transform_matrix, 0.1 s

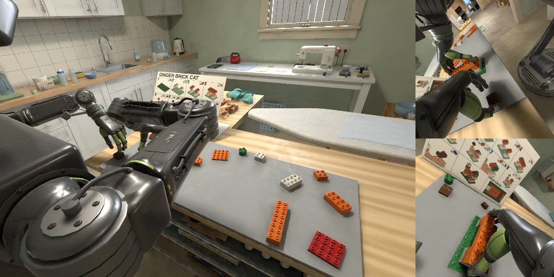R 456 134 70, 0 0 -100, 98 -18 0, 96, tips 16 -24 117, 21 116 119, 5 115 121, -12 110 120, -28 107 100. L 387 300 59, 1 -3 -100, -6 100 -3, 46, tips 15 -16 124, 24 -77 125, 6 -77 125, -10 -40 66, -21 -39 59. Base. Camera -1 -407 490, 72 47 -51, 52 -86 -6
right matrix: 0.182 0.983 0.002 0.456 0.983 -0.182 0.001 0.134 0.001 0.002 -1.000 0.070; gripper: 0.096; thumb: 0.016 -0.024 0.117; index: 0.021 0.116 0.119; middle: 0.005 0.115 0.121; ring: -0.012 0.110 0.120; little: -0.028 0.107 0.100
left matrix: -0.998 -0.057 0.008 0.387 -0.057 0.998 -0.028 0.300 -0.007 -0.029 -1.000 0.059; gripper: 0.046; thumb: 0.015 -0.016 0.124; index: 0.024 -0.077 0.125; middle: 0.006 -0.077 0.125; ring: -0.010 -0.040 0.066; little: -0.021 -0.039 0.059
base: 0.000 0.000 0.000

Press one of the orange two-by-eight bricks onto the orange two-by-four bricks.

right matrix: 0.178 0.984 -0.006 0.457 0.984 -0.178 0.000 0.134 -0.001 -0.006 -1.000 0.067; thumb: 0.013 -0.012 0.121; index: 0.020 0.100 0.124; middle: 0.004 0.103 0.124; ring: -0.012 0.109 0.120; little: -0.028 0.107 0.101
left ring: -0.010 -0.040 0.065; little: -0.021 -0.040 0.058
